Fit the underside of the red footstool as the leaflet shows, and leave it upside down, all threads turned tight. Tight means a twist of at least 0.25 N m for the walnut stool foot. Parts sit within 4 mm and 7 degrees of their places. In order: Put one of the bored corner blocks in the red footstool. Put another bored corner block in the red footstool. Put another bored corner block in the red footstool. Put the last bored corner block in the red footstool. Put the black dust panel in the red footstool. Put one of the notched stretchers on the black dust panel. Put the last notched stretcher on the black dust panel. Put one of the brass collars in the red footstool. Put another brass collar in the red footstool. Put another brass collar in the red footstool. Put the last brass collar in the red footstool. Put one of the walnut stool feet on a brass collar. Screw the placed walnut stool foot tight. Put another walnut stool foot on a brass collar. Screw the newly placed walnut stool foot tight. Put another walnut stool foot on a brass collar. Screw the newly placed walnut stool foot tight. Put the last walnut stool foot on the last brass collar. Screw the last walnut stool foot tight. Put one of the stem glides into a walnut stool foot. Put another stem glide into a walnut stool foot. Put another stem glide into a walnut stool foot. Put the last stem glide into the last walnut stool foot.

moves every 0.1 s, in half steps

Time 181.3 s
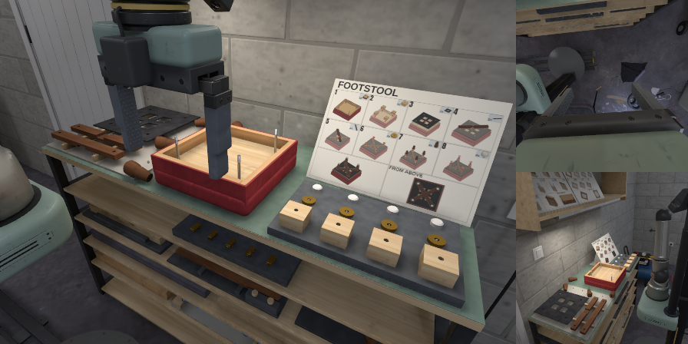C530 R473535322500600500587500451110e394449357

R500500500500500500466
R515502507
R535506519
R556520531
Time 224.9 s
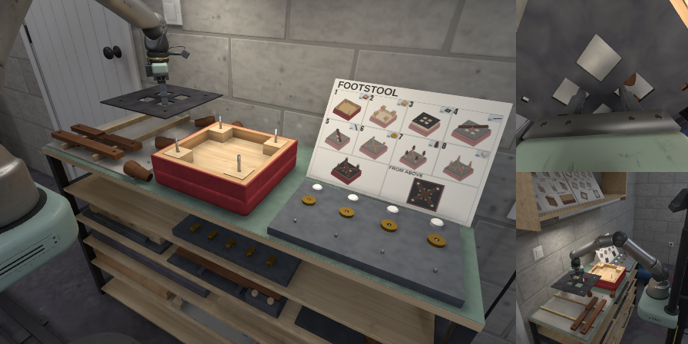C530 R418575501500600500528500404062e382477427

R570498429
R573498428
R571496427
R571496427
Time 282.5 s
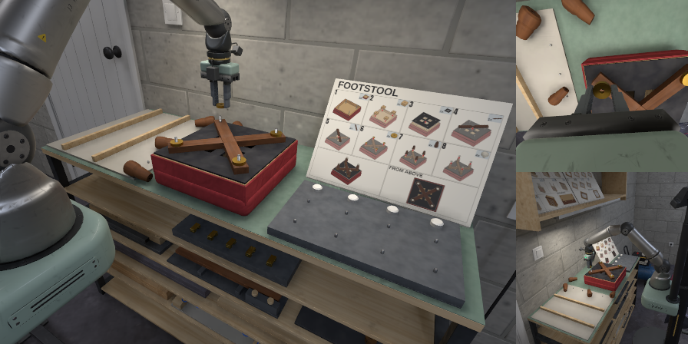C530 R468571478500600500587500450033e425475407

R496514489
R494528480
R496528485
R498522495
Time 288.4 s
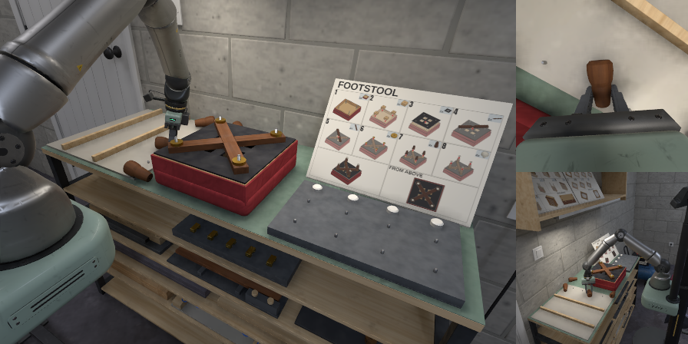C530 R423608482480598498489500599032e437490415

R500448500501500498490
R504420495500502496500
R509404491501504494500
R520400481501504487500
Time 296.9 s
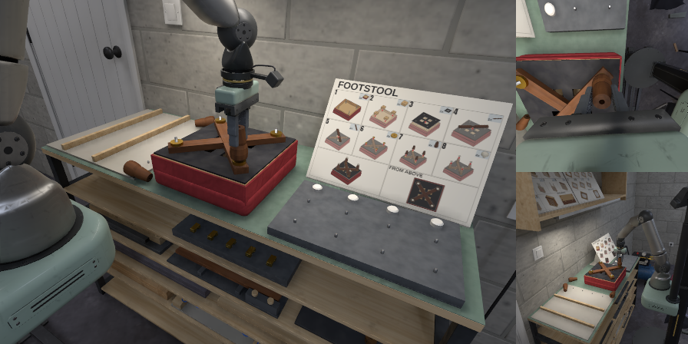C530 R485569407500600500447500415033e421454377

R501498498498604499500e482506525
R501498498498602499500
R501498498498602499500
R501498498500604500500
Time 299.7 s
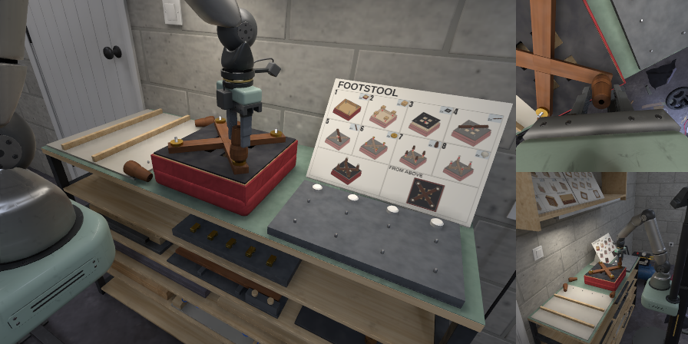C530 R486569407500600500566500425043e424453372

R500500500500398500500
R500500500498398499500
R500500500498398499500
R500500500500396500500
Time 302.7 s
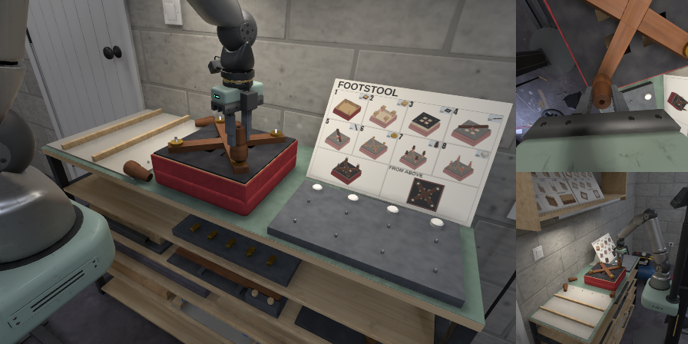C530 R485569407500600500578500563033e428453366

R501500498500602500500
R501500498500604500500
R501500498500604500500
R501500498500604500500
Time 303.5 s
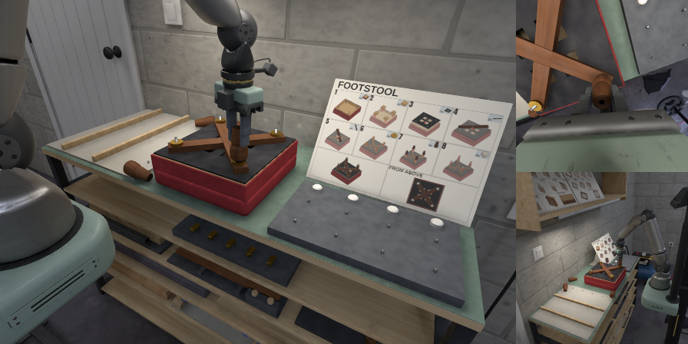C530 R485569407500600500561500421033e425453371

R501500498498604499500e484504519
R501500498498604499500
R501500498500602500500
R501498498500602500500
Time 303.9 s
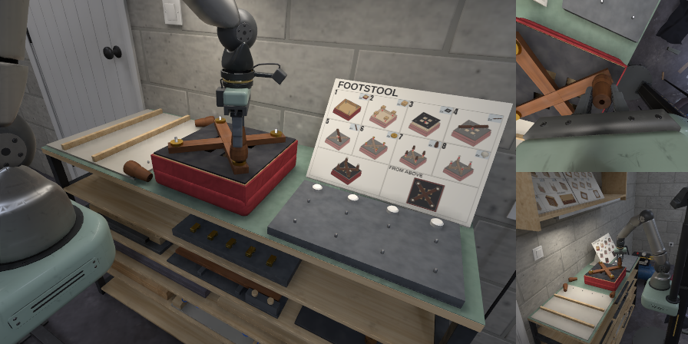C530 R485569407500600500486500401033e422454375

R501498498498602499500
R501498498498604499500
R501498498500604500500
R501498498500604500500
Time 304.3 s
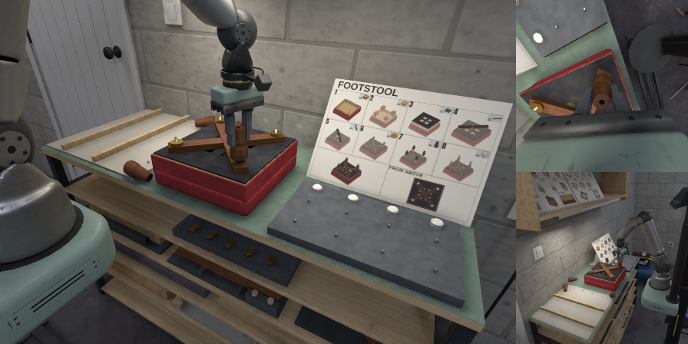C530 R485569407500600500419500442033e419455379

R501498498498604499500e481508531
R501498498498602499500
R501498498500602500500
R501498498500588500500
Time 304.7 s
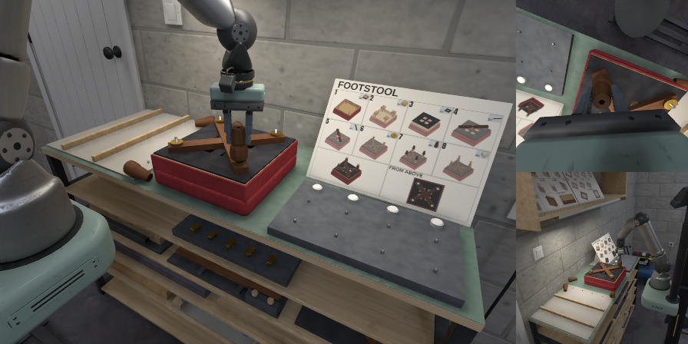C530 R485569407500600500401500516033e416457385

R501498498498568499500
R501498498498542499500
hold
R501498498500502500500
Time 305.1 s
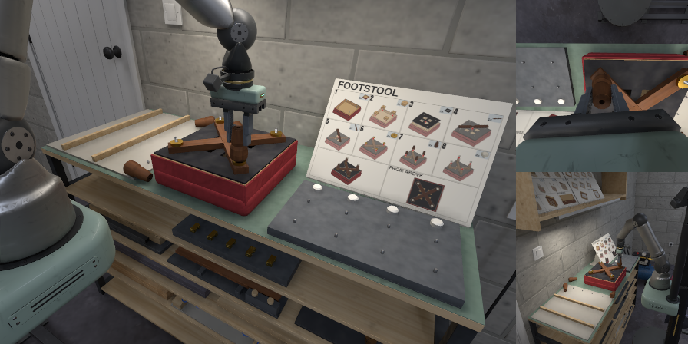C530 R485569407500600500409500541033e414458388

hold
R501498498500500500510
hold
R500500500500498500500
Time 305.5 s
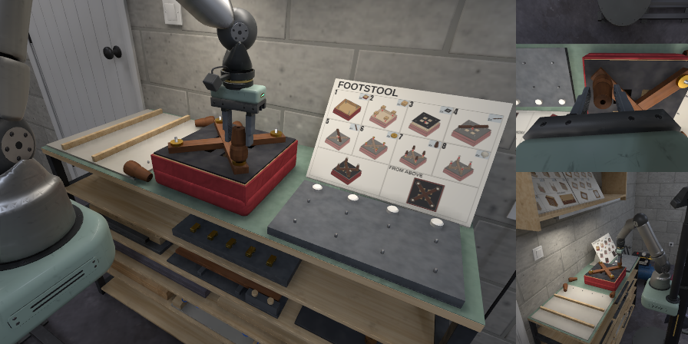C530 R485569407500600500409500541043e414458388

R499500502498472499500
R500500500498438499500
R500500500500414500500
R500500500499402502500
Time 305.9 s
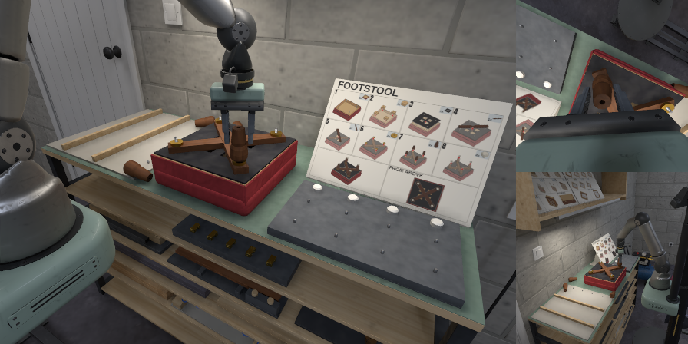C530 R485569407500600500400500491043e416456384

R500500500499398502500
R500500500500398500500
R500500500500396500500
R500500500500396500500
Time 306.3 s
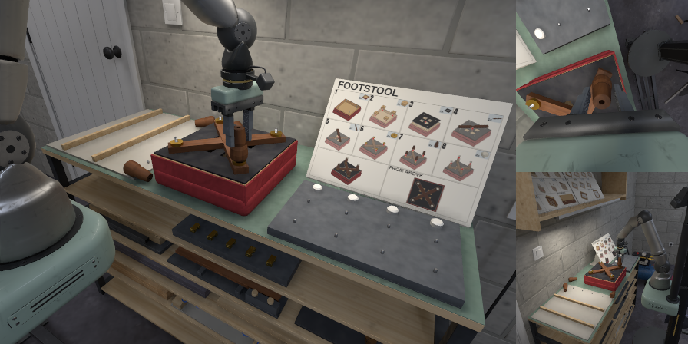C530 R485569407500600500437500422043e420455379

R500500500500398500500
R500500500500398500500
R500500500499396502500
R500500500499398502500
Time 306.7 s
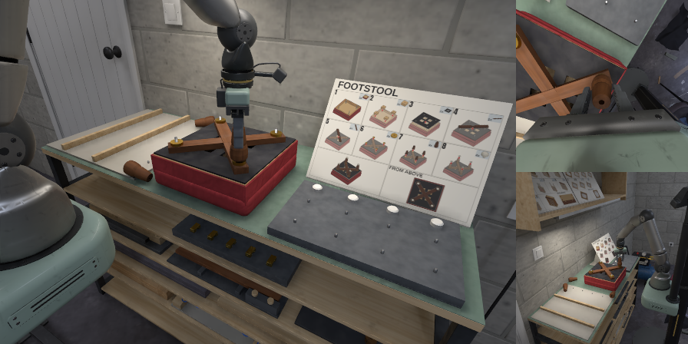C530 R485569407500600500502500400043e423454375

R500498500500398500500
R500500500500398500500
R500500500500398500500
R500500500500396500500
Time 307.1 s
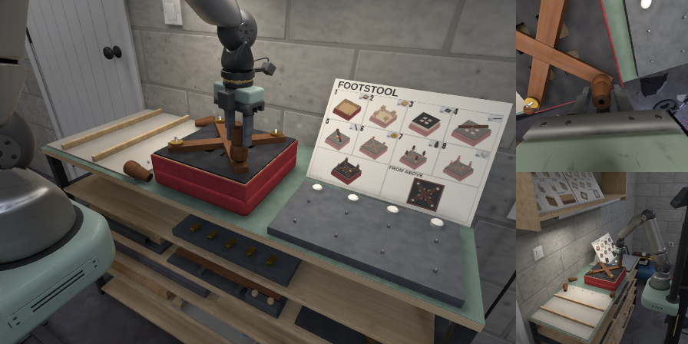C530 R486569407500600500580500439043e425453371

R500500500500396500500
R500500500500398500500
R500500500500398500500
R500500500500396500500
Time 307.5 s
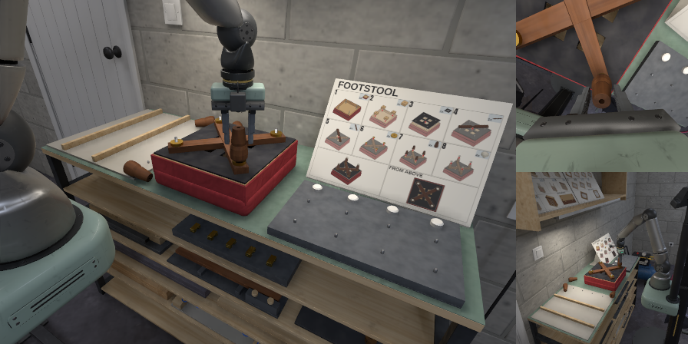C530 R485569407500600500599500515043e427453368

R500500500500396500500
R500500500500398500500
R500500500500398500500
R500500500500398500500e503500495
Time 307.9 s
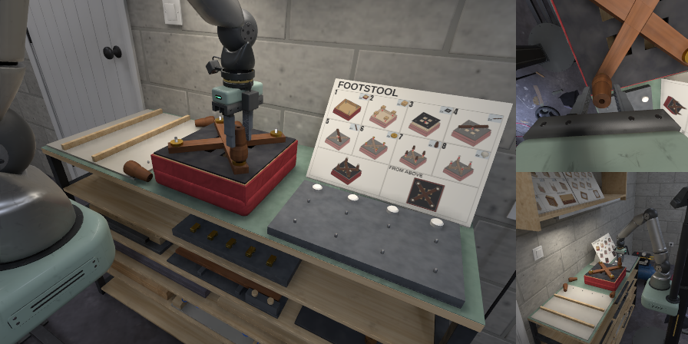C530 R486569407500600500558500581043e429453365

R500500500500398500500
R500500500500398500500
R501500498500416500500
R500502500500444500500
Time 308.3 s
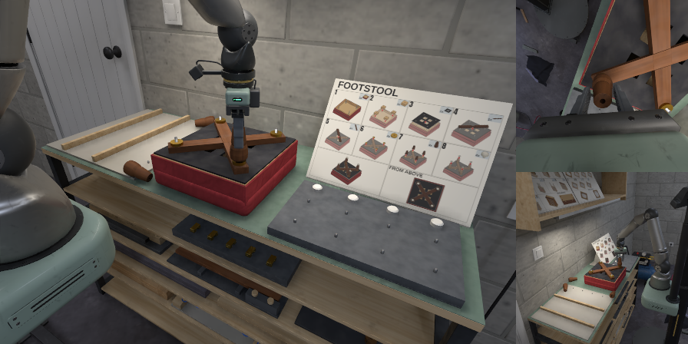C530 R486569407500600500498500600043e430453364

R499502502500472500500
R500500500500490500500
hold
hold
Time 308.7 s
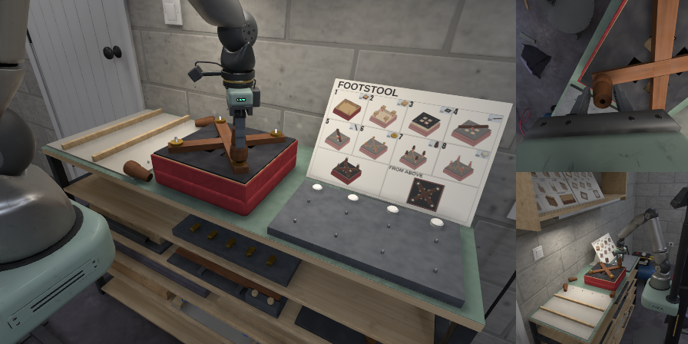C530 R486569407500600500485500599043e431453364

R500500500500502500460
R500500500500502500460
R500500500500500500460
hold
hold
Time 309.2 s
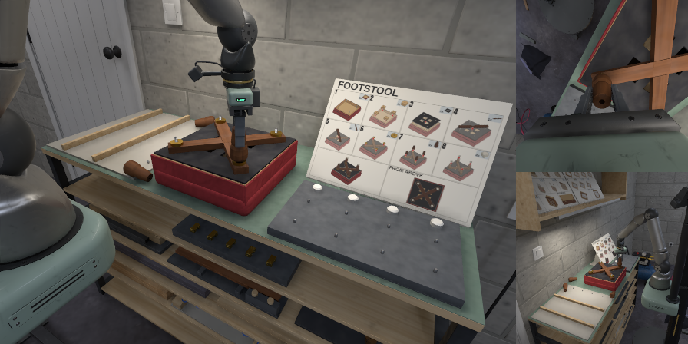C530 R485569407500600500485500599033e431453364

R501500498500520500500
R501500498500550500500
R500500500500576500500
R500500500500594500500
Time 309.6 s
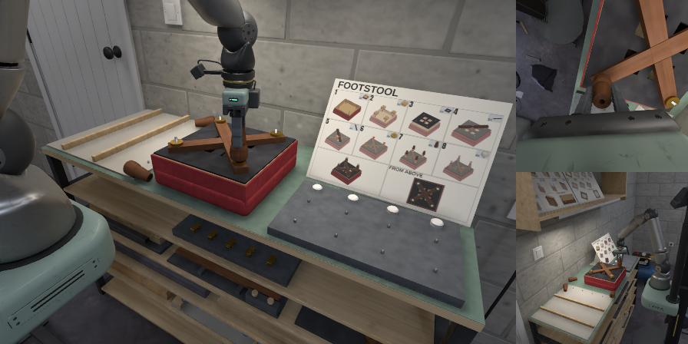C530 R485569407500600500520500598033e430453365

R500500500500602500500
R500500500500602500500
R500500500500602500500
R500500500500602500500
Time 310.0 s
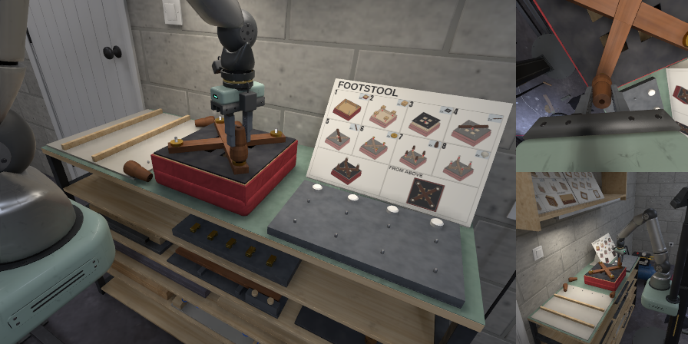C530 R485569407500600500584500555033e428453367

R500500500500602500500
R500500500500604500500
R500500500500604500500
R502500501500604500500
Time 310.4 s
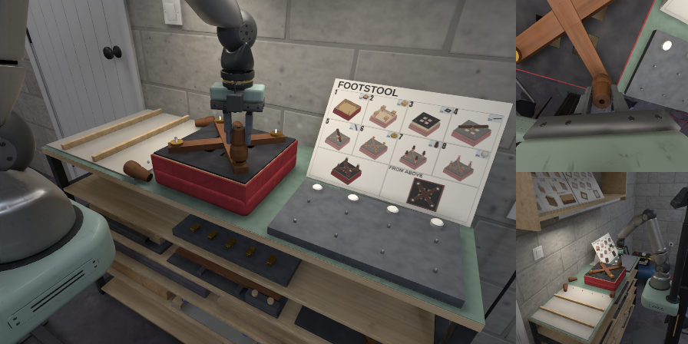C530 R485569407500600500598500478033e426453369

R502500501500602500500
R502500501500602500500
R502500501500604500500
R502500501500602500500e486502520
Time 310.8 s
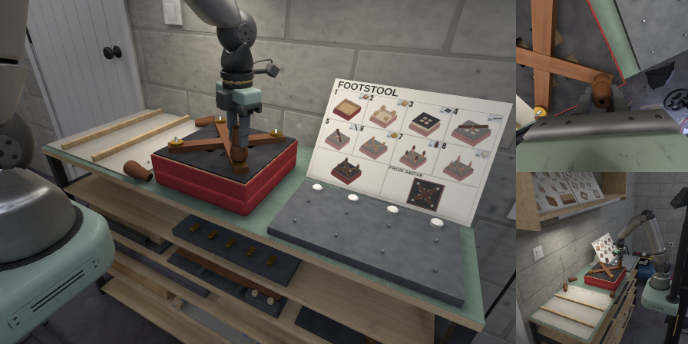C530 R485569407500600500552500415033e424453372

R503500499500602500500
R503500499500604500500
R503500499500604500500
R503500499500604500500
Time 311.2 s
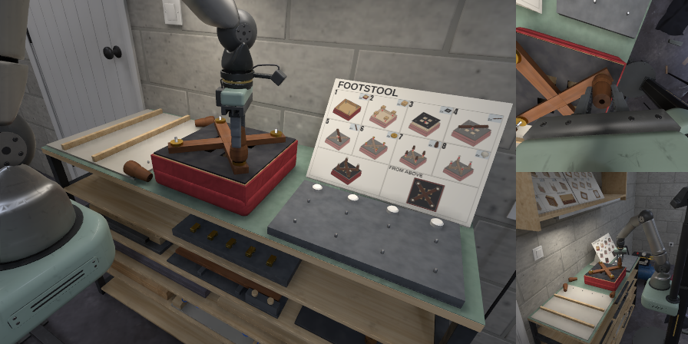C530 R485569407500600500476500403033e422454376

R503500499500602500500
R503500499498604499500
R503500499498604499500
R501498498498604499500
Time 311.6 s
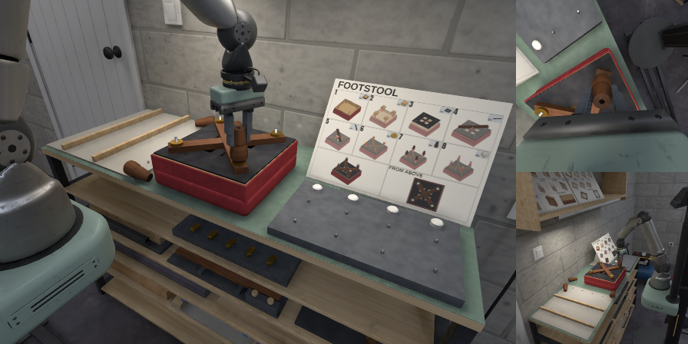C530 R485569407500600500413500450033e419455381

R502498496498602499500
R502498496500602500500
R501498498500588500500e481512531
R501498498498568499500
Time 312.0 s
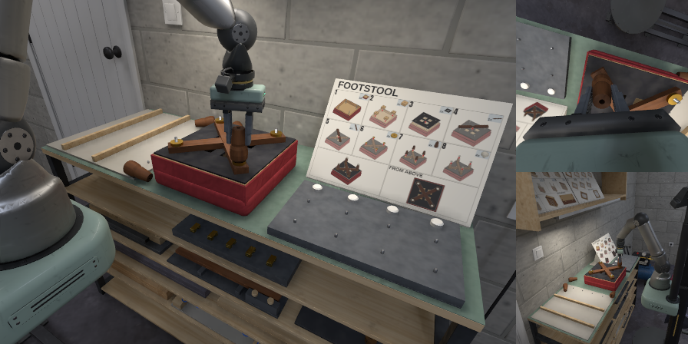C530 R485569407500600500403500523033e415457387

R501498498498542499500
hold
hold
R501498498500500500510
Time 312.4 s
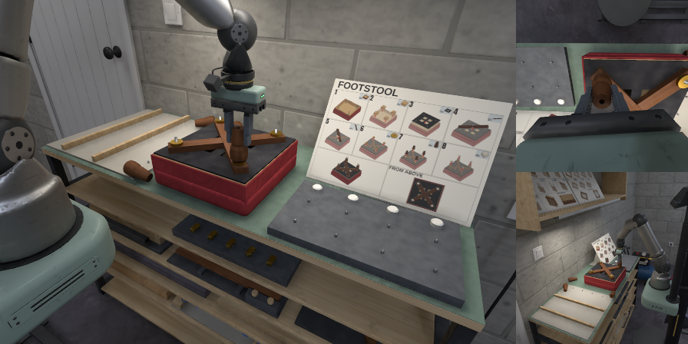C530 R485569407500600500409500540033e414458389

hold
hold
R500502500498474499500
R500502500498436499500
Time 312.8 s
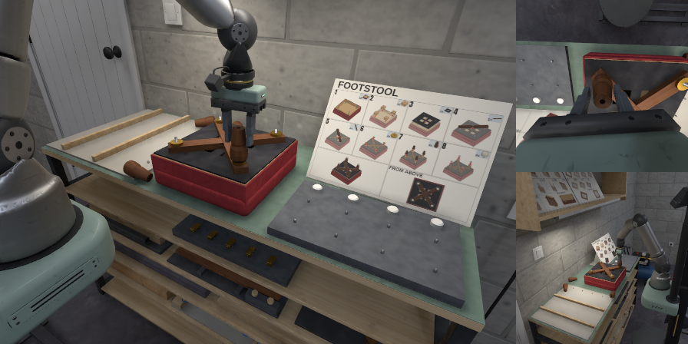C530 R485569407500600500406500533043e414458388

R500500500500412500500
R498498499500402500500
R498500499500400500500
R500500500500398500500
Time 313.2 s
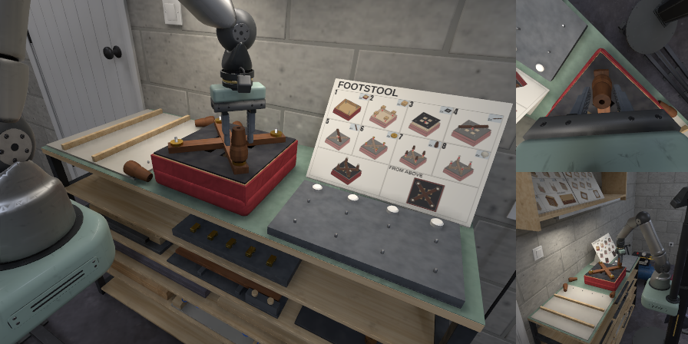C530 R485569407501600500408501462043e418456382

R502500501499398502500
R500498500499396502500
R500500500500396500500
R500500500500398500500
